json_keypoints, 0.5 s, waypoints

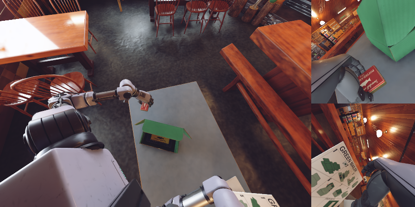R 320 -424 1091, -17 -72 -67, 69 -58 44, 79, tips 15 0 124, 25 93 125, 5 94 125, -15 94 122, -38 92 108. L 340 342 878, 5 -4 -100, -61 79 -6, 52, tips 15 -9 125, 23 -76 125, 5 -76 126, -13 -76 122, -33 -69 109. Base. Head 51 66. Camera 197 46 1615, 25 32 -91, 78 -63 0
{"right": {"points": [340.0, -337.8, 1171.8, 285.9, -395.7, 1069.1, 353.4, -452.6, 1112.8], "thumb": [14.9, -0.1, 124.2], "index": [24.7, 93.2, 125.3], "middle": [5.0, 93.8, 125.5], "ring": [-15.0, 94.2, 122.1], "little": [-37.6, 92.4, 107.8]}, "left": {"points": [334.5, 346.6, 997.9, 318.4, 370.6, 876.1, 361.8, 313.9, 880.2], "thumb": [14.9, -9.2, 124.6], "index": [23.1, -75.7, 125.4], "middle": [5.0, -75.8, 125.5], "ring": [-13.4, -76.0, 121.7], "little": [-32.7, -69.1, 109.4]}, "base": [0.0, 0.0, 0.000], "head": [0.893, 1.152]}

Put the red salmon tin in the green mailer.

{"right": {"points": [340.2, -337.9, 1171.9, 286.0, -395.8, 1069.2, 353.7, -452.8, 1113.1], "thumb": [15.0, -0.4, 124.3], "index": [24.7, 93.4, 125.4], "middle": [5.0, 93.6, 125.5], "ring": [-15.2, 94.7, 122.0], "little": [-37.5, 92.0, 108.1]}, "left": {"points": [334.1, 362.7, 1027.7, 318.2, 370.5, 905.7, 371.7, 351.1, 910.8], "thumb": [18.1, -53.1, 112.6], "index": [21.1, -51.1, 118.6], "middle": [5.0, -60.3, 121.3], "ring": [-13.4, -69.3, 120.6], "little": [-32.3, -69.1, 109.4]}, "base": [-0.1, -0.1, 0.000]}
